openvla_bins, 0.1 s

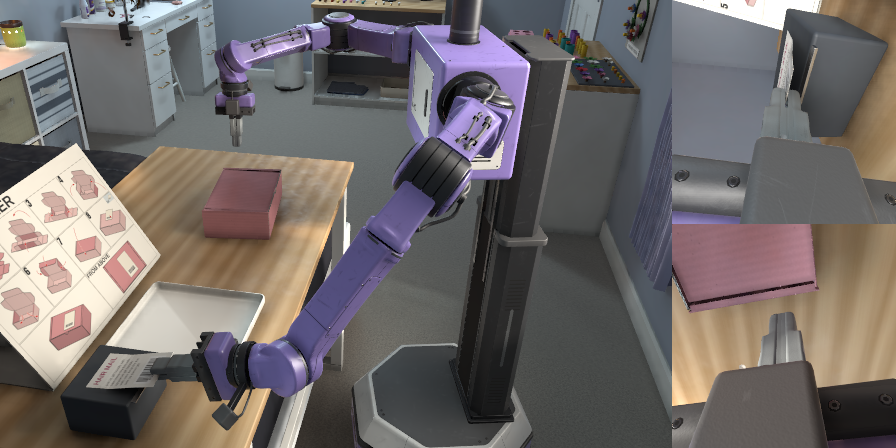R -260 -218 1578, -2 93 38, -100 -3 3, 0. L -266 222 920, -96 9 25, 20 87 46, 0. Base. Camera 750, 1 -87 -50

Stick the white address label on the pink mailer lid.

128 128 128 128 128 128 0 131 113 142 127 127 126 0 128 128 128
